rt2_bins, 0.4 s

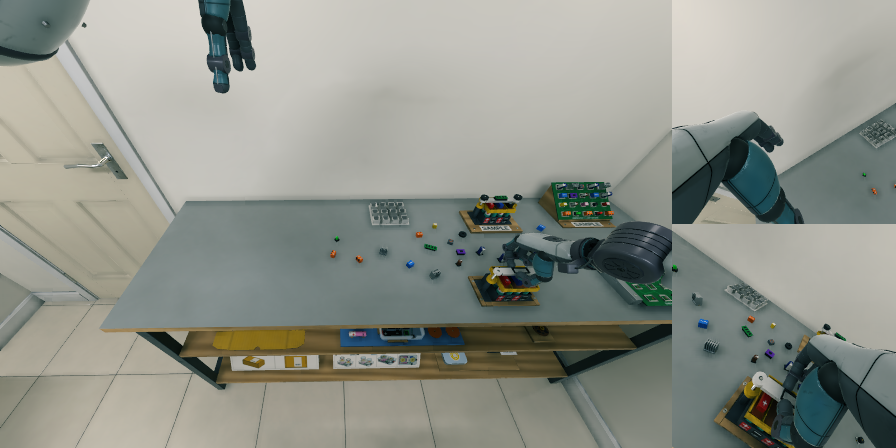R 556 -494 97, -1 1 -100, 100 7 -1, 6, tips 25 38 133, 27 74 135, 9 56 79. L 655 159 553, 0 0 -100, -100 0 0, 119, tips 21 14 152, 30 -130 154, 6 -130 154. Base. Camera 187 -1 647, 72 -1 -70, -2 -100 0

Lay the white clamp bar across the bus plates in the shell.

0 128 128 121 128 128 128 239 127 123 130 127 133 130 128 128 129 128 128 128 128 128 128 0 128 128 128 128 128 128 128 128 128 128 128 128
